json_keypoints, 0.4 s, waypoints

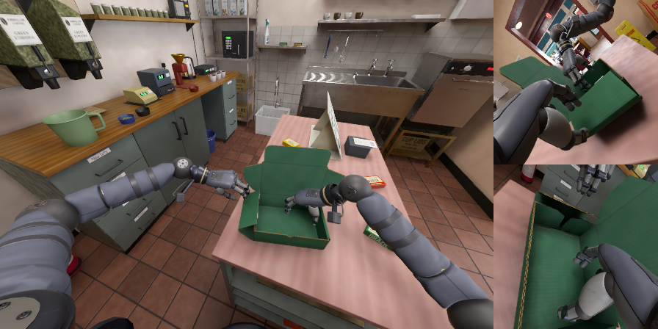R 508 -93 74, -2 -2 -100, 39 92 -3, 80, tips 15 -1 124, 23 94 125, 6 94 125, -10 40 66, -21 39 59. L 511 139 116, 18 -46 -87, -1 88 -47, 39, tips 15 -21 124, 23 -75 126, 6 -75 125, -10 -40 66, -21 -39 59. Base. Camera 133 20 597, 75 17 -64, 23 -97 0
{"right": {"points": [509.8, -90.3, 193.8, 488.6, -139.1, 75.2, 527.3, -46.7, 72.5], "thumb": [14.6, -0.8, 124.4], "index": [23.5, 94.2, 125.5], "middle": [6.5, 94.4, 125.0], "ring": [-9.8, 39.7, 66.4], "little": [-21.3, 38.6, 59.5]}, "left": {"points": [488.9, 194.3, 220.3, 510.5, 164.3, 102.4, 511.2, 112.7, 130.2], "thumb": [15.4, -21.3, 124.4], "index": [23.4, -74.9, 125.6], "middle": [6.0, -74.9, 125.1], "ring": [-9.8, -40.2, 65.7], "little": [-21.4, -38.8, 59.4]}, "base": [0.0, 0.0, 0.000]}

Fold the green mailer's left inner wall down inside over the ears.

{"right": {"points": [509.2, -90.9, 134.4, 488.5, -139.4, 15.6, 526.9, -47.3, 13.3], "thumb": [14.7, -0.7, 124.4], "index": [23.4, 93.6, 125.3], "middle": [6.4, 94.6, 125.0], "ring": [-9.9, 39.7, 66.4], "little": [-21.1, 38.6, 59.6]}, "left": {"points": [489.6, 221.6, 178.0, 510.6, 177.2, 64.0, 510.0, 126.1, 101.4], "thumb": [15.4, -17.4, 124.7], "index": [23.7, -76.4, 125.7], "middle": [6.0, -75.5, 125.3], "ring": [-9.9, -40.6, 65.8], "little": [-21.0, -38.8, 59.7]}, "base": [-0.2, 0.0, -0.001]}
